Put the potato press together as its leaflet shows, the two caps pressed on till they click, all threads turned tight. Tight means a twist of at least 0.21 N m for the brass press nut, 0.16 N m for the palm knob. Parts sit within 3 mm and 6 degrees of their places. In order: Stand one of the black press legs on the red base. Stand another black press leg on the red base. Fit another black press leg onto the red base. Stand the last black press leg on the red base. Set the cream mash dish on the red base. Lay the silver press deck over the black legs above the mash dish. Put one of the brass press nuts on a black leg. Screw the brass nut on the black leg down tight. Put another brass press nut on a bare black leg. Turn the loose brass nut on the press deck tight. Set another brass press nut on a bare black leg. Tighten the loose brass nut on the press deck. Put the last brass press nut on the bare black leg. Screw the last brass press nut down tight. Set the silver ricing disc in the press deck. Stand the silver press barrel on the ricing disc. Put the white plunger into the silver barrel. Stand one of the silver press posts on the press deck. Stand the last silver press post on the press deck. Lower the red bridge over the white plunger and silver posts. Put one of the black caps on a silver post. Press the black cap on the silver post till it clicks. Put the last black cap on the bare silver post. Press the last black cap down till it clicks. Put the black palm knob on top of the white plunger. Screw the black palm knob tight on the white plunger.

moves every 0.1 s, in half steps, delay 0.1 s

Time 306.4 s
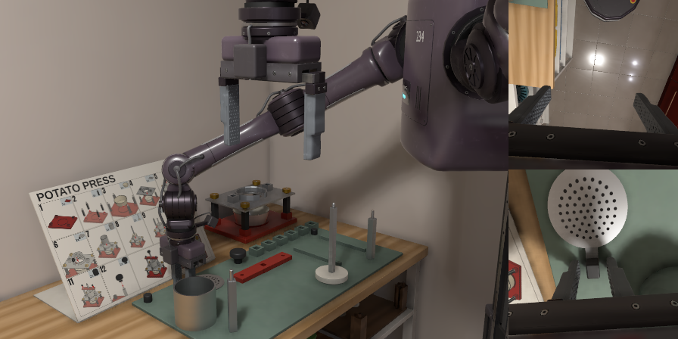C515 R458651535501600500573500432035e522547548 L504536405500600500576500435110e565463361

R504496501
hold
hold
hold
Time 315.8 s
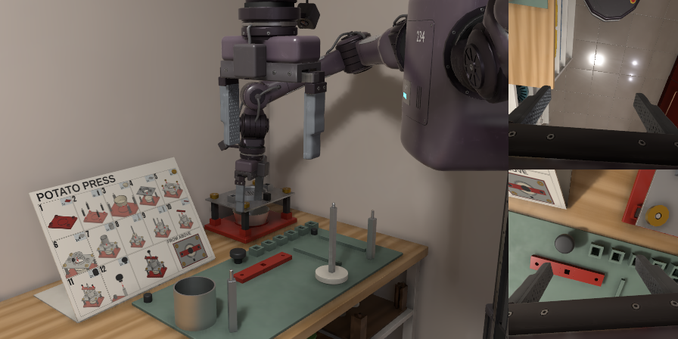C515 R494618587493600498536505593110e565519601 L504536406500600500576500436110e565463361

R470504394501476506500
R470504394499476504500
R469504396501476506500
R471506397501476506500
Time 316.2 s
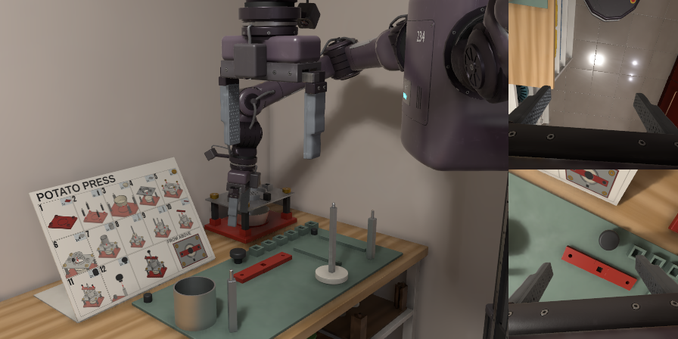C515 R487619564490599496517505598110e554523597 L504536406500600500576500435110e565463361

R471506397501476506500
R472506396501476506500e438516460
R471508397503476507500
R471510397503476507500
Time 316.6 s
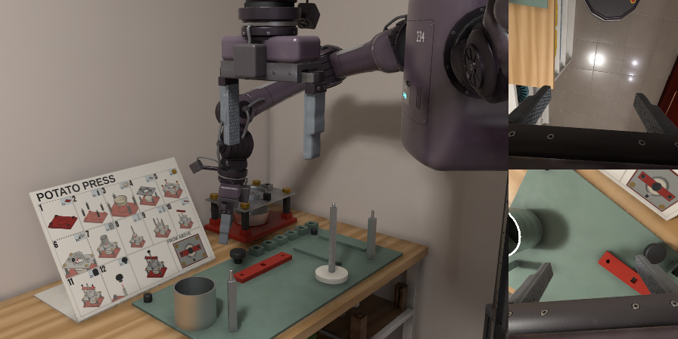C515 R479621538486599495496504600110e541527588 L504536406500600500576500435110e565463361

R471514397503476507500
R471514400503476507500
R474516407501478506500
R478516418501480506500
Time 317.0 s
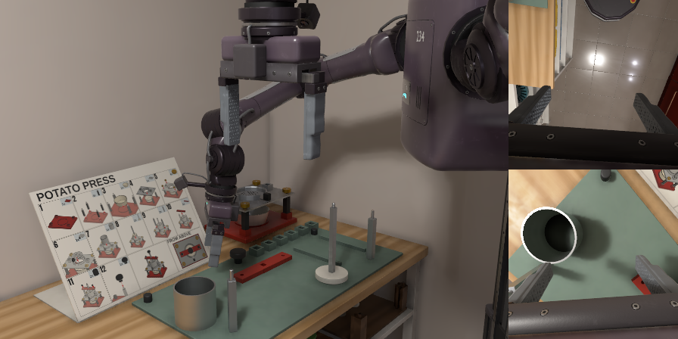C515 R473624519483598494480502598110e529532575 L504536406500600500576500435110e565463361

R484514437501484506500
R490510456502490504500
R496504478
R501500496499498502500
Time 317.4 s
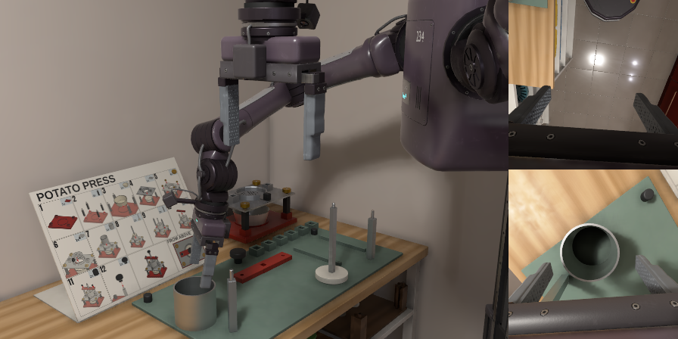C515 R470627506481598494471500596110e524534567 L504536405500600500576500435110e565463361

hold
R503498502
hold
hold
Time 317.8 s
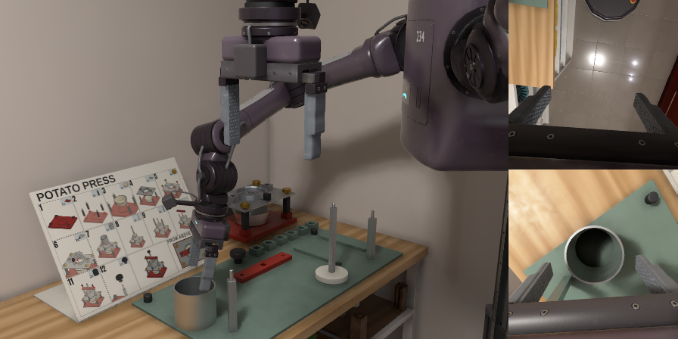C515 R470627506480598493470500595110e525534568 L504536406500600500576500435110e565463361

R502500501
R502500504
hold
hold
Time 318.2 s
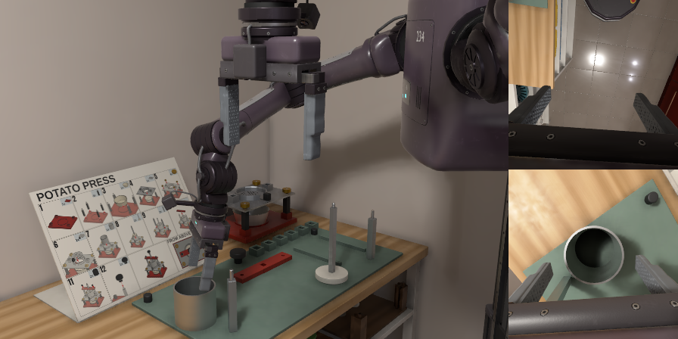C515 R470627506480598493470500595110e525534568 L504536405500600500576500436110e565463361

hold
R500510500
R497522500
R496534499
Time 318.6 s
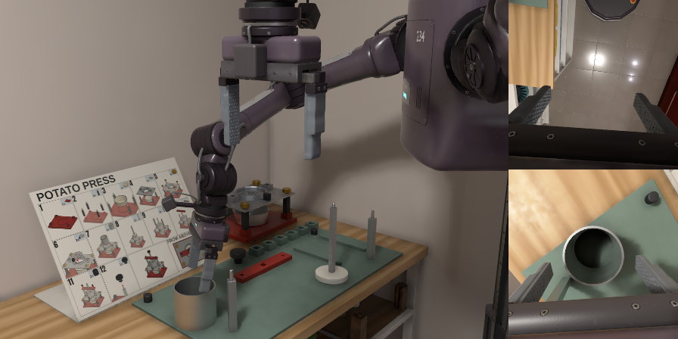C515 R469630506480598493470500595110e525535567 L504536405500600500576500435110e565463361

R494542498
R494544498
R494542498
R494532498
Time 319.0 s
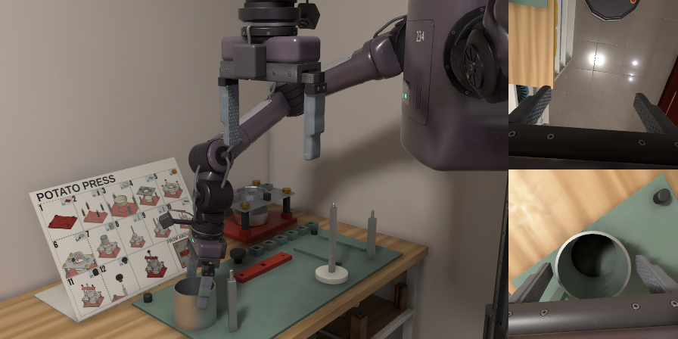C515 R467639505480598493470500595110e524539563 L504536405500600500576500436110e565463361

R497524500
R499512502
hold
hold
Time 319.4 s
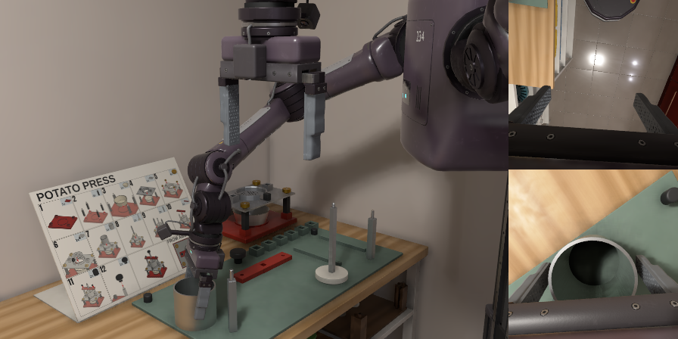C515 R467643505480598493470501595110e524541561 L504536405500600500576500435110e565463361

R503498502500500500460
R503498502500500500460
R502498501500500500460
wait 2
R503498500502500501460
R503498500502500501460
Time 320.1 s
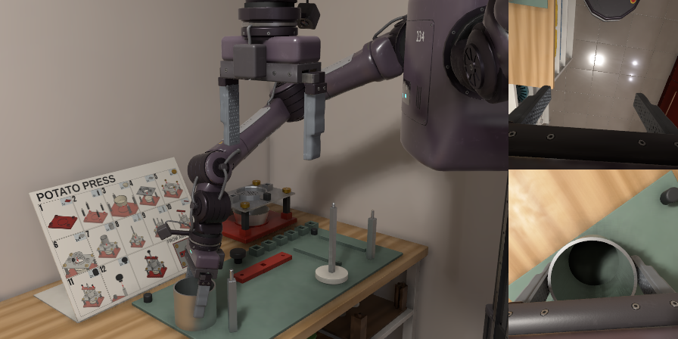C515 R466643505480598493470500595088e524541561 L504536405500600500576500436110e565463361

R502500501500500500490
R502500501500500500490
R503500500500500500490
hold
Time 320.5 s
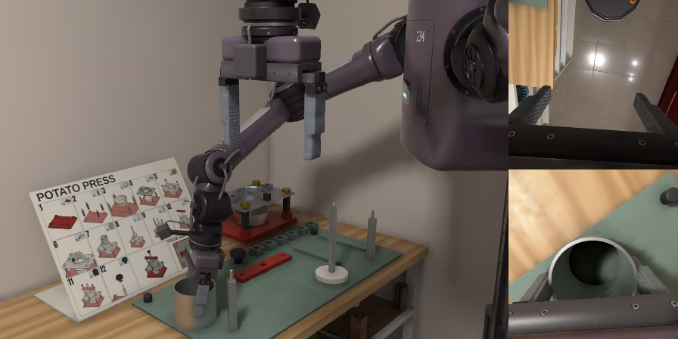C515 R466643505480598493470500595088e524541561 L504536406500600500576500435110e565463361

hold
R503498502
hold
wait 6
R503484502
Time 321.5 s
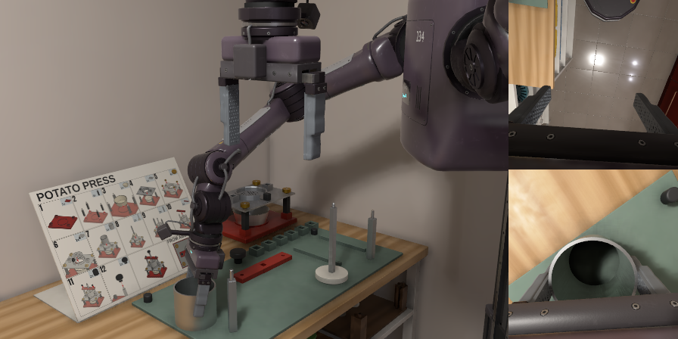C515 R467643505480598493470500595088e524541561 L504536405500600500576500436110e565463361

R504468505500502500500
R501450508500504500500
R505440516500508500500
R510432534500512500500e505466534
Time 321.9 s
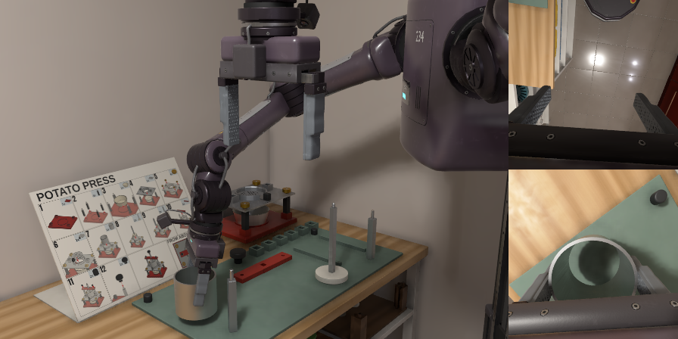C515 R467634507480598494473500596088e524537565 L504536405500600500576500435110e565463361

R513430554500516497500
R516434573500518497500
R519442586500520497500
R522452595500520500500
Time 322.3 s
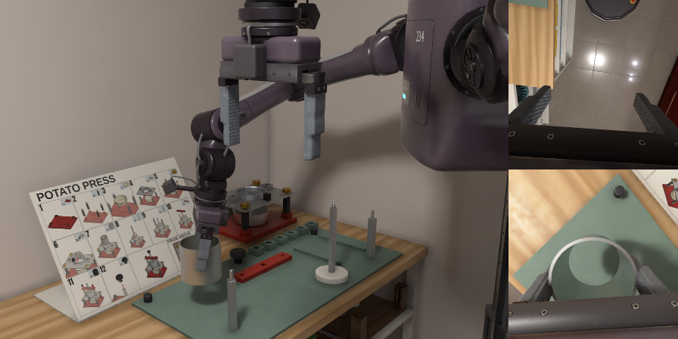C515 R470619525481598497488501599088e530530577 L504536405500600500576500435110e565463361

R523460598500520500500
R522468600501520498500
R521470601501522498500
R521476601501522498500
